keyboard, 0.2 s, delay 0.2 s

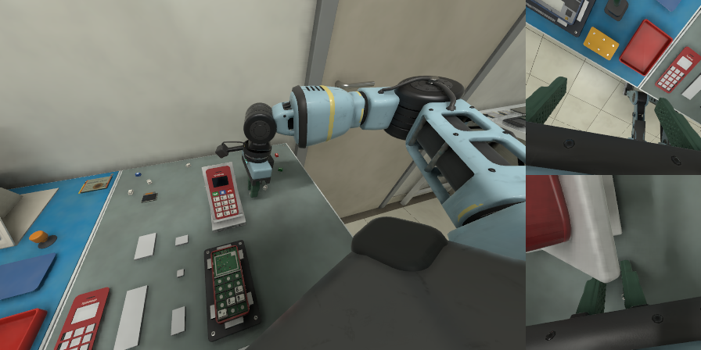R -30 387 350, -11 99 -4, -31 0 95, 20. L -454 193 -69, 0 100 0, 82 0 57, 110. Base. Head -35 43. Camera 406, 0 68 73, 100 0 0

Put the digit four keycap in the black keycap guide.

R> x4
